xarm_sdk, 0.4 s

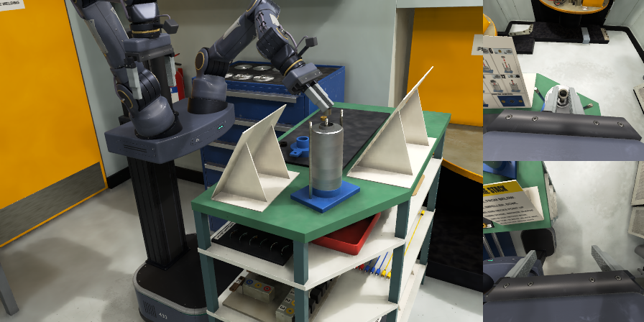R 343 -402 1217, 0 0 -100, 0 -100 0, 110. L 670 -119 1122, 73 -7 -68, -9 -100 0, 19. Base. Camera 1067 -1106 1453, -52 75 -42, 84 54 -7
right.set_servo_cartesian([343.3, -402.2, 1216.9, -179.9, 0.1, -0.1])
right.set_gripper_position(850)
left.set_servo_cartesian([670.3, -119.5, 1121.9, -179.9, -46.9, -5.3])
left.set_gripper_position(147)
base.move(0.0, 0.0, 0.0)

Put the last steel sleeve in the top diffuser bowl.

right.set_servo_cartesian([343.2, -402.2, 1216.9, -180.0, 0.0, -0.1])
left.set_servo_cartesian([668.1, -119.1, 1094.8, -179.9, -46.9, -5.3])
left.set_gripper_position(0)
base.move(0.1, -0.1, 0.0)
